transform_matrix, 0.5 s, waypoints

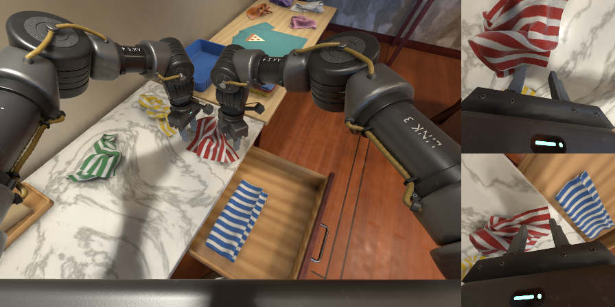R 577 -5 896, 0 0 -100, -88 -48 0, 45. L 619 147 896, 0 0 -100, -88 47 0, 44. Base. Head 0 54. Camera 122 0 1463, 58 0 -81, 0 -100 0
right matrix: 0.478 -0.878 -0.004 0.577 -0.878 -0.478 0.002 -0.005 -0.003 0.002 -1.000 0.896; gripper: 0.045
left matrix: -0.472 -0.882 0.003 0.619 -0.882 0.472 -0.002 0.147 0.000 -0.003 -1.000 0.896; gripper: 0.044
base: 0.000 0.000 0.000
head: 0.001 0.950

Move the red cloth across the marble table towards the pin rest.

right matrix: 0.506 -0.863 0.000 0.579 -0.863 -0.506 0.001 -0.006 0.000 0.000 -1.000 0.834
left matrix: -0.479 -0.878 -0.006 0.622 -0.878 0.479 0.007 0.146 -0.003 0.009 -1.000 0.834
head: 0.004 0.950
